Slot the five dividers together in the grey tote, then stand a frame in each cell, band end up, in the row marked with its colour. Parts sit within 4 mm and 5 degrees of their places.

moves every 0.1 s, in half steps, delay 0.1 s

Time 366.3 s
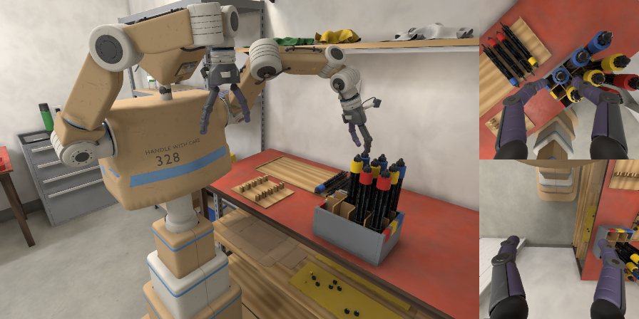C522 R490543420500600500574500568126t500426646i500574647e433494407 L600576461536593504509501400040t500529646i500472646e517505459

L503492579490504513500
L509522594488502514500
L515546602487500514500
L514558596488498512500
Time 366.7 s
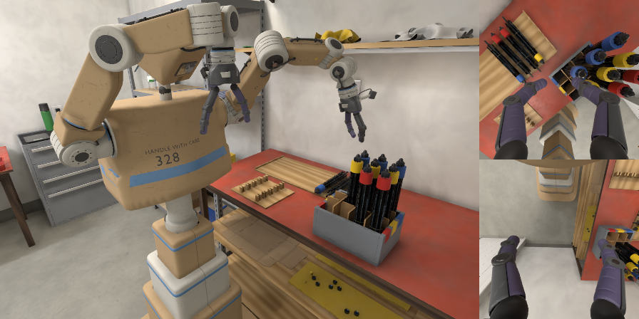C522 R490543420500600500574500568126t500426646i500574647e433495407 L600574475529596497507495400040t500529646i500472646e524500469

L512572590486496508500
L508580581487494505500
L508588575488490503500
L505594568489486500500
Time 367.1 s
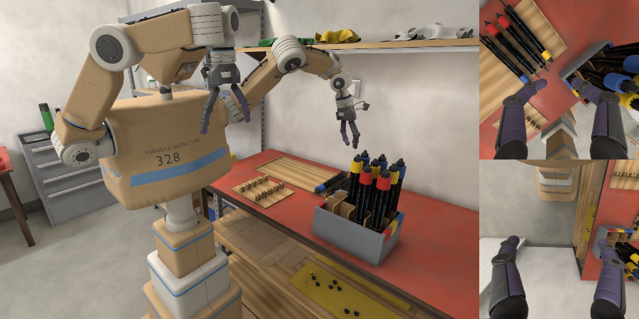C522 R490543420500600500574500568126t500426646i500574647e433494407 L604588494522597488510486402040t500529646i500472646e539504480

L500600563488480498500
L494598559490476496500
L486596549489470494500e542548532
L479594542490464491500e535546526
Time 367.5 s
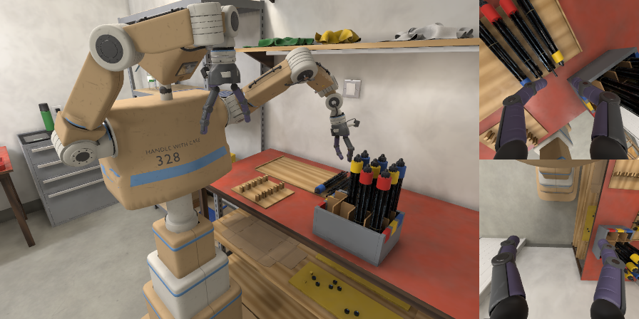C522 R491543420500600500574500568126t500426646i500574647e433494407 L605609507524596483523478405040t500529646i500472646e551514488

L470584528492462491500
L468572516493462490500
L464562507495460489500
L463552500497462488500
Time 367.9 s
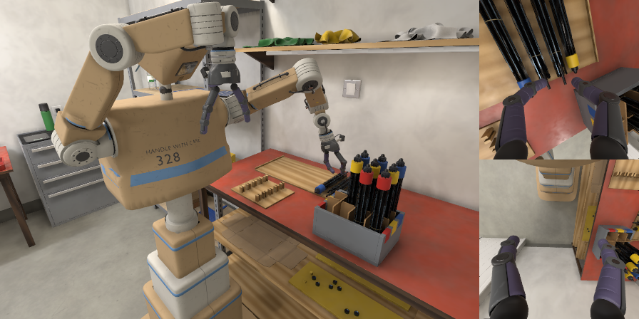C522 R490542420500600500574500568126t500426646i500574647e433494407 L601627513534593484544470416040t500529646i500472646e557523491

L466544497500466489500
L472534496499472492500
L482520499500482496500
hold
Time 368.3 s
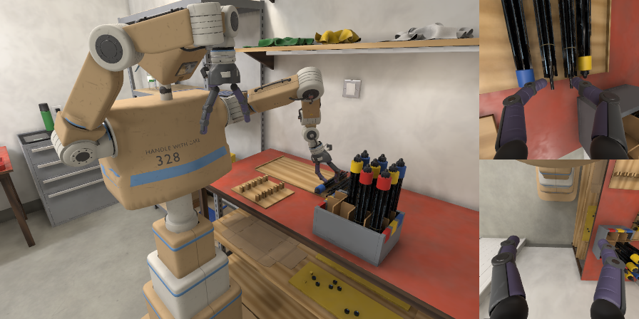C522 R490543420500600500574500568126t500426646i500574647e433494407 L595637513543590492561465429040t500529646i500472646e558529486

hold
hold
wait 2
L499496498
hold
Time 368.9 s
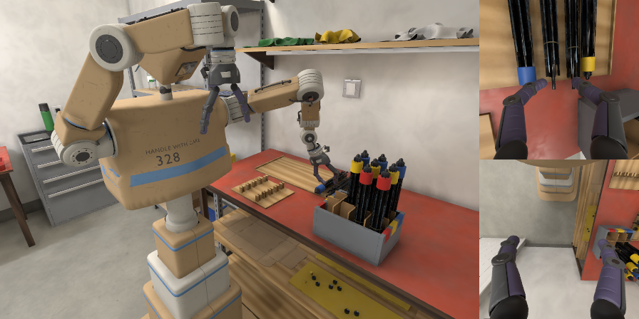C522 R490543420500600500574500568126t500426646i500574647e433494407 L594638513544590494563465431040t500529646i500472646e558530485

hold
hold
B495500500
B483499501
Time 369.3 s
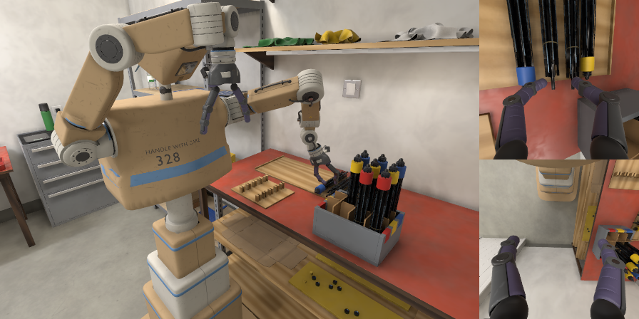C522 R490543420500600500574500568126t500426646i500574647e433494407 L594638513544590494563465431040t500529646i500472646e558530485

B468498501
B459498501
B460498501
B472499501
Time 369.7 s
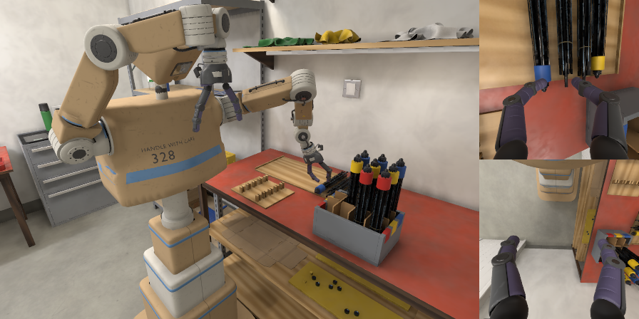C522 R483542428500600500574500568126t500426646i500574647e425494415 L586638521544590494563465431040t500529646i500472646e550530493

L506500493500500500500
hold
hold
hold
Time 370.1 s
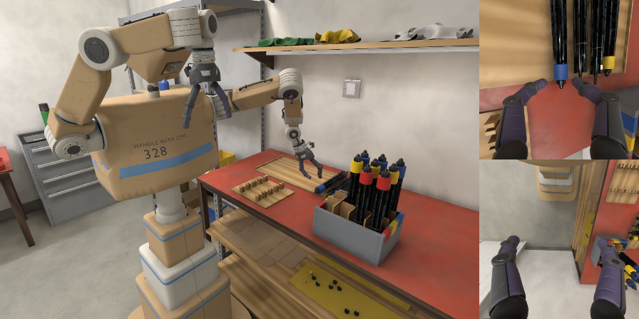C522 R478543433500600500574500568126t500426646i500574647e421495419 L581638527544590494563464431040t500529646i500472646e545530498

hold
hold
hold
hold
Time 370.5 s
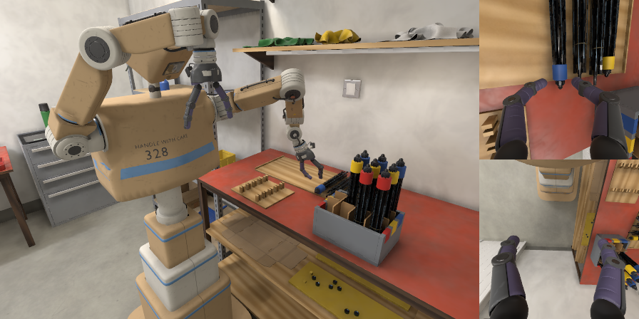C522 R478542433500600500573500568126t500426646i500574647e420494420 L581638527544590494563464431040t500529646i500472646e545530499

hold
hold
L498512494
L502530488500502500500
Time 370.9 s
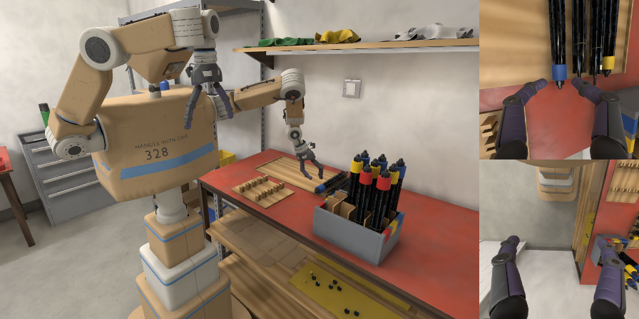C522 R478543433500600500574500568126t500426646i500574647e421494420 L582638526544590494563465431040t500529646i500472646e545530498

L505536485
L505534487500502500500
L504530490
L505528491e504538490
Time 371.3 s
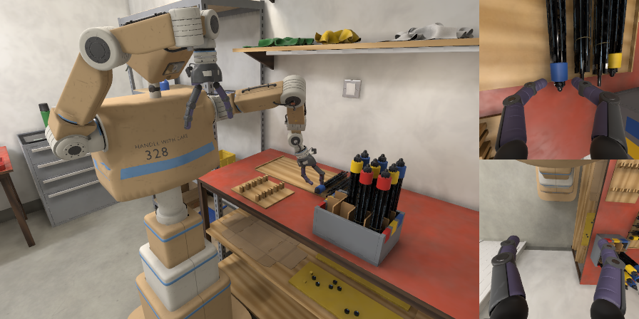C522 R478543433500600500574500568126t500426646i500574647e421494420 L583645524543590493562465430040t500529646i500472646e546536496

L503524492e498536479
L503520492e499536481
L500512496
hold
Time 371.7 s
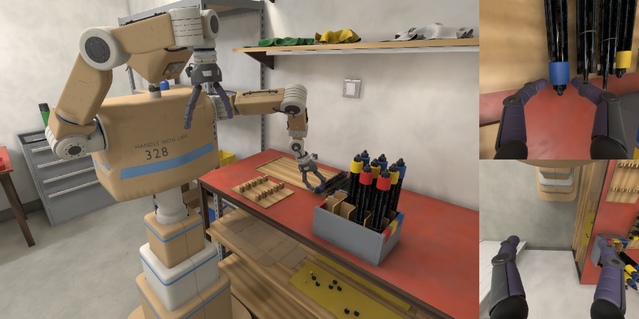C522 R478543433500600500573500568126t500426646i500574647e421494420 L584651522543590493562465430040t500529646i500472646e546543493

hold
Lt500496500i500504500e497508493
L498498501
L498500501t500496500e497518488
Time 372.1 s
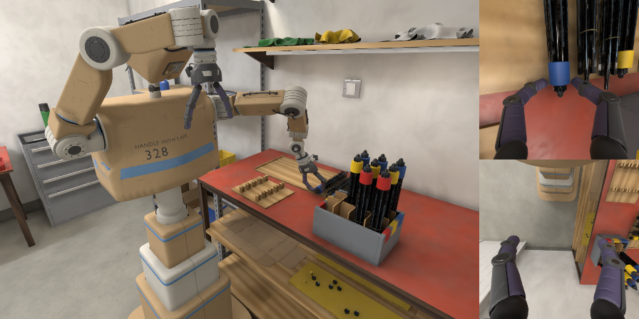C522 R478543433500600500573500568126t500426646i500574647e421494420 L584652522544590493562465430038t500528646i500473646e546544493

Lt500496500i500504500e500518489
Lt500496500
L497496499t500499500i500500501
L497494499t500490497i500514496
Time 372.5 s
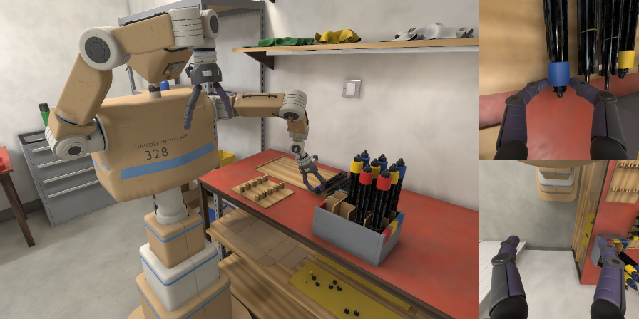C522 R478543433500600500574500568126t500426646i500574647e421495420 L584652522544590493562465430030t500524646i500477646e545547491

Lt500480492i500529487
L498492501t500473487i500539479
L498490501503500501500t500477490i500534483
L497486499507500506500t500482493i500527489
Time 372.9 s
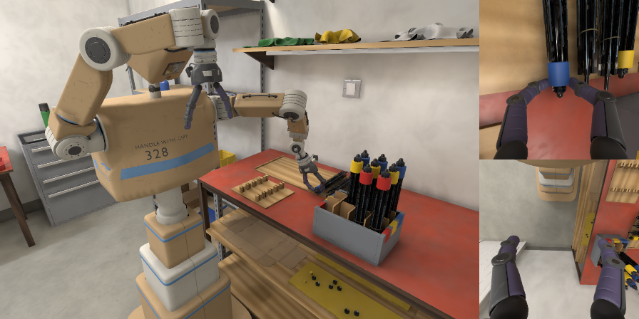C522 R478543433500600500573500568126t500426646i500574647e421495419 L584652522544590493562465430026t500521645i500479645e545546491

L499482498510500509500t500489496i500518494
L498478496513500510500
L499474498514500513500
L499474498516500513500t500485495i500522492
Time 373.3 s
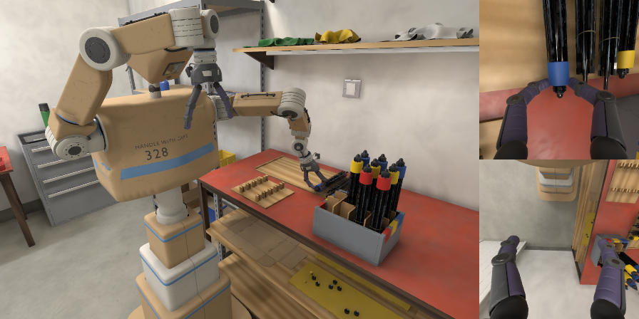C522 R478543433500600500574500568126t500426646i500574647e421494419 L584649522539592499564472428026t500522645i500478646e543544487

L501472497517500515500t500482493i500526489
L501470497516500513500t500479492i500530487
L501466497518500512500t500477490i500533484
L502454499518500507500t500475488i500537481
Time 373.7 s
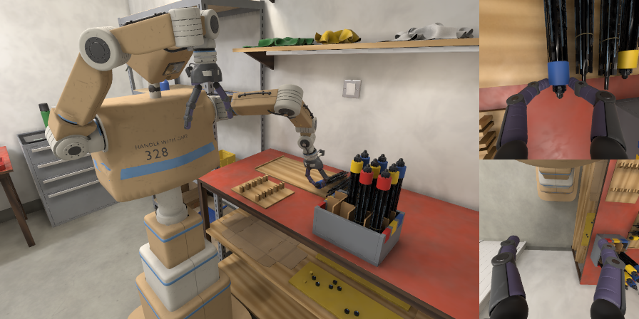C522 R478543433500600500573500568126t500426646i500574647e421494420 L585644521529595510566487426026t500521645i500479646e539540482

L503442503520500502500t500474488i500538480
L505424507521500493500
L508410508521500487500
L512398512523500482500e452462464
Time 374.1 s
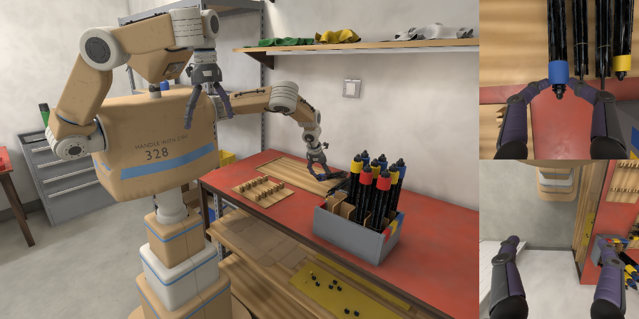C522 R478543433500600500573500568126t500426646i500574647e421494420 L586634522528593522566498425025t500521645i500479646e533536475

L517394519523500477500e452462468
L523392523524500475500e455466476
L527392528525500472500e458476479
L533396532525498472500
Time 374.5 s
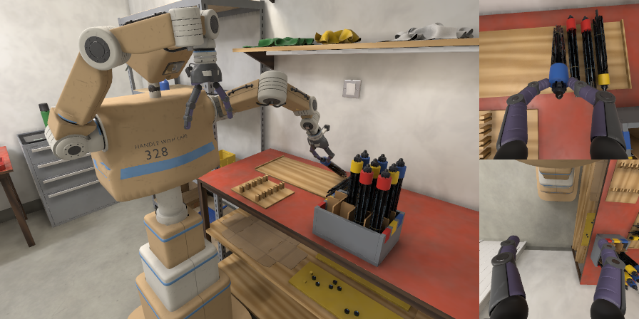C522 R478543433500600500573500568126t500426646i500574647e421494420 L590613526541584536566500425025t500521645i500479646e523527469

L537400536525498472500
L544402542525500472500
L545408544525502472500
L544410547527502471500
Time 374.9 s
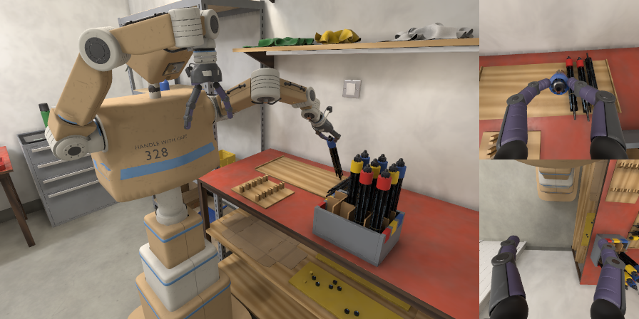C522 R478543433500600500574500568126t500426646i500574647e421495420 L599592533555568549566500425025t500521645i500479646e518526466

L538414545527504471500e510520498
L531416541526506469500e507520497
L520422537526508469500e507524495
L510428533526512469500
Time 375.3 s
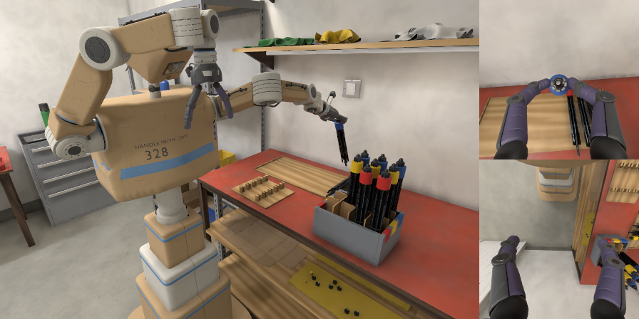C522 R478543433500600500573500568126t500426646i500574647e421494420 L608575543568546557564500423025t500521645i500479646e519528466

L503428527524514468500
L499432524522514469500
L495436519520516470500
L492442512517520473500
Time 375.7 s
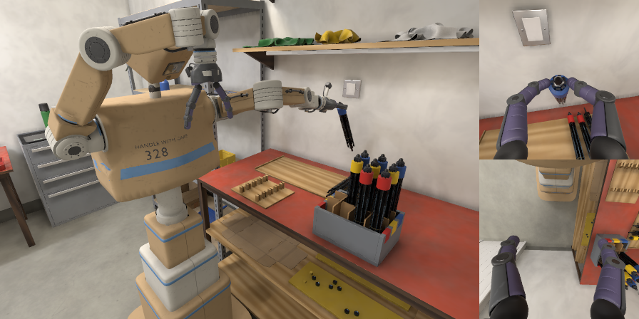C522 R478543433500600500573500568126t500426646i500574647e421494420 L610560548580521556557500418025t500521645i500479646e520534465

L491446504513522479500
L490458491508522488500
L488470481503522497500e499470507
L486482473499522503500e491450510
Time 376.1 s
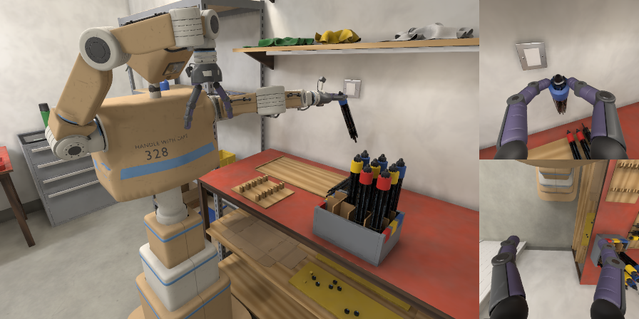C522 R478543433500600500573500568126t500426646i500574647e421494420 L610550549590505544544500410025t500521645i500479646e523537465

L486492471497518508500
L487500469494518511500
L489500468495516513500
L489502468495516515500
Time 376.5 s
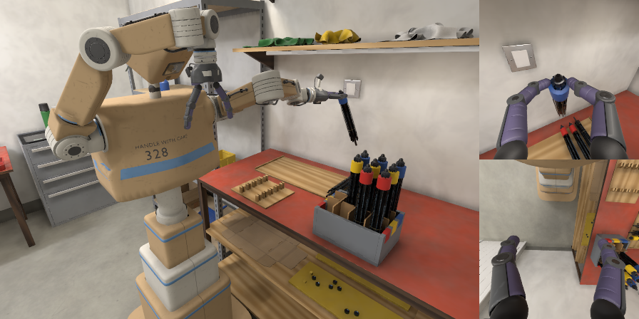C522 R478543433500600500574500568126t500426646i500574647e421495419 L608549543594510532532500405025t500521645i500479646e520525468

L490502465495516515500
L488502462496520517500
L487502458496522517500
L485502450497524519500
